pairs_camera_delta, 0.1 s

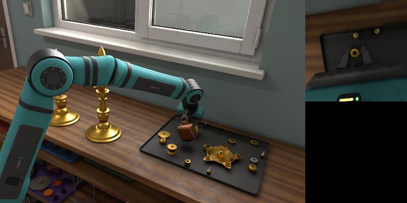R 180 111 1210, 10 68 73, 92 21 -32, 31. Base. Camera 622, 6 -90 -42

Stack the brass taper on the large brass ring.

position x=-2 y=-27 z=-13 grip=-10 | base forward=+0 left=+0 turn_left=+0.0
